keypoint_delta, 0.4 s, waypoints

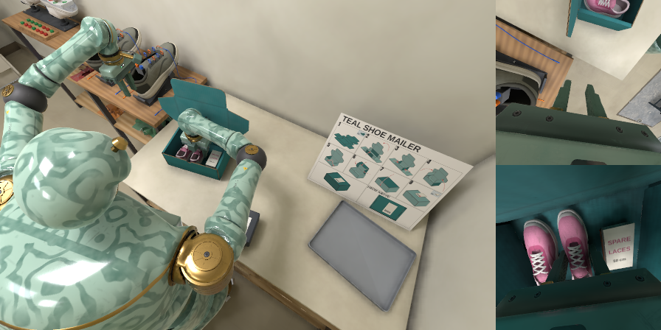R -201 809 552, -2 100 1, 95 2 -31, 39. L -438 575 678, 0 100 -1, -31 -1 -95, 28. Base. Camera 840, 1 85 52, 100 -1 0

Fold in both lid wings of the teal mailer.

R501495500485500504513501495 L500500500500500500500500500 B500500500
